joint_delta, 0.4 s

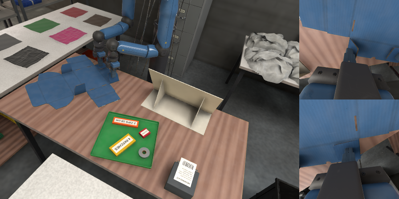R joints -26 -6 101 0 -95 22, 369 -74 20, 1 1 -100, 7 -100 -1, 0. L joints -18 -10 113 -2 -103 21, 355 132 61, 0 3 -100, 7 -100 -3, 0. Torso joints 730. Base. Camera 760 1061 863, -45 -55 -70, -84 52 12

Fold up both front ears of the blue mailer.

R500500490498507499505 L450518411504570552500
